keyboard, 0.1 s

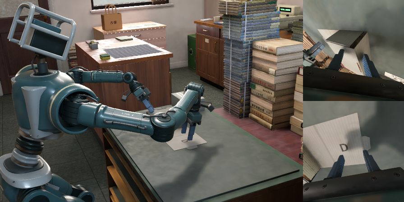R 120 665 1388, -18 98 6, 36 13 -92, 50. L -31 645 1635, 52 72 -47, 16 45 88, 50. Base. Camera 726, -2 34 94, 100 5 0

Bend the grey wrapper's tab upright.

R> d3 f6 s7 k2 L> x1
